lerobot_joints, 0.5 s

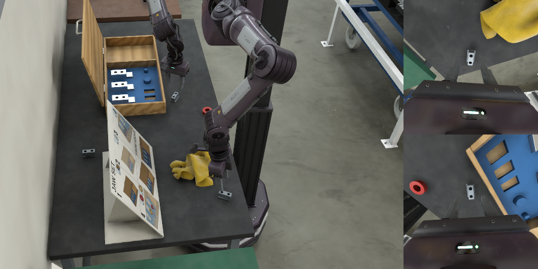R joints 69 23 -119 117 -64 -34 -63, 234 -70 84, 0 0 -100, 90 -43 0, 49. L joints 61 110 -124 118 -37 -20 -116, 88 477 85, -15 7 -99, -41 -91 -1, 49. Torso joints 927. Base. Camera 299 1536 1348, -9 -71 -70, -100 8 5
{"right_j1.pos": 69.1, "right_j2.pos": 23.4, "right_j3.pos": -118.6, "right_j4.pos": 117.3, "right_j5.pos": -64.5, "right_j6.pos": -33.6, "right_j7.pos": -63.4, "right_grip.pos": 45, "left_j1.pos": 60.6, "left_j2.pos": 110.3, "left_j3.pos": -124.3, "left_j4.pos": 117.7, "left_j5.pos": -37.0, "left_j6.pos": -19.7, "left_j7.pos": -116.1, "left_grip.pos": 45, "t1.pos": 927.3, "forward.pos": 0.0, "left.pos": 0.0, "turn_left.pos": 0.0}

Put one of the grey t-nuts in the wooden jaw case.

{"right_j1.pos": 69.1, "right_j2.pos": 23.4, "right_j3.pos": -118.6, "right_j4.pos": 117.3, "right_j5.pos": -64.4, "right_j6.pos": -33.6, "right_j7.pos": -63.5, "right_grip.pos": 45, "left_j1.pos": 60.3, "left_j2.pos": 110.3, "left_j3.pos": -124.2, "left_j4.pos": 117.2, "left_j5.pos": -37.1, "left_j6.pos": -19.0, "left_j7.pos": -116.8, "left_grip.pos": 45, "t1.pos": 927.3, "forward.pos": 0.0, "left.pos": 0.0, "turn_left.pos": 0.0}
